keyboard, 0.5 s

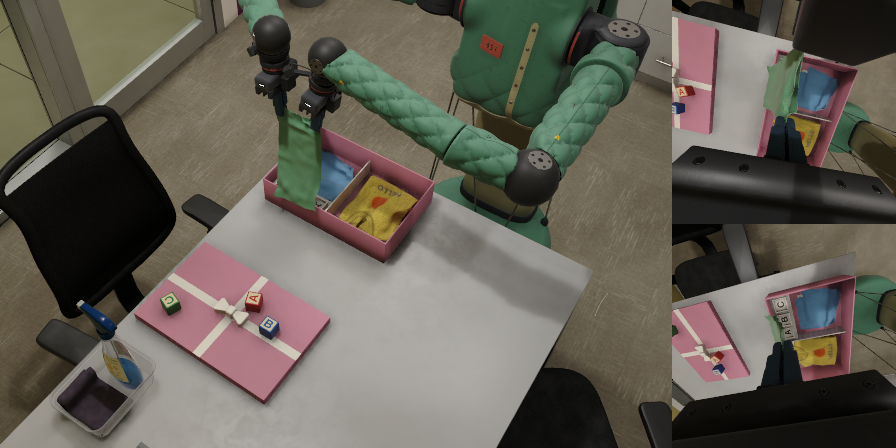R -124 1261 1334, 6 99 -12, 57 6 82, 2. L -36 1252 1275, -13 99 2, 56 5 83, 2. Base. Camera 2324, 1 79 61, 100 -1 0

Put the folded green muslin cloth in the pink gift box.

R> d16 f25 w23 k1 j1 L> d16 f24 w24 k1 j1 x2
